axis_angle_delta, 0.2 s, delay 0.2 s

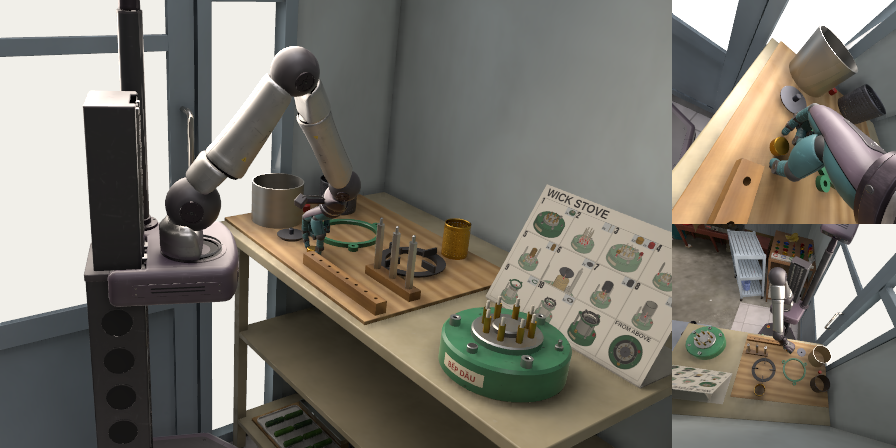R 370 216 25, 0 0 -100, -28 96 0, 27, tips 15 18 124, 15 76 125, 6 44 74, -10 40 66, -22 39 60. Base. Camera 6 -1458 776, 23 90 -37, 97 -22 6

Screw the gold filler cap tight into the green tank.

position: 0.0 0.0 0.0; gripper: 1.7; thumb: 0.0 0.7 0.0; index: 0.0 -0.8 0.0; middle: 0.0 0.0 -0.1; ring: 0.0 0.0 0.0; little: 0.1 0.0 0.0
base: 0.0 0.0 0.0
